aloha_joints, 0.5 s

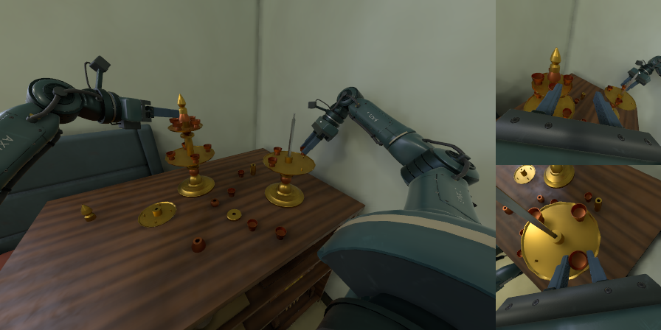R joints 69 87 -45 67 -72 96 -58, 414 -590 195, 39 37 -84, 68 -73 0, 32. L joints 88 -3 -50 53 -88 49 -26, 616 -181 348, 31 -92 -24, -95 -32 2, 60. Torso joints 265. Base. Head -39 29. Camera 100 -57 440, 68 -55 -48, -63 -78 0
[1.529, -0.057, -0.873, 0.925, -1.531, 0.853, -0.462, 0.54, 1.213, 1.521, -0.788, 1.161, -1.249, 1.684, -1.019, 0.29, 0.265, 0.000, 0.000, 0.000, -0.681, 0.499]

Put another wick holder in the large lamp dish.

[1.529, -0.057, -0.873, 0.925, -1.531, 0.853, -0.461, 0.54, 1.167, 1.548, -0.817, 1.182, -1.206, 1.624, -1.039, 0.00, 0.265, 0.000, 0.000, 0.000, -0.684, 0.499]
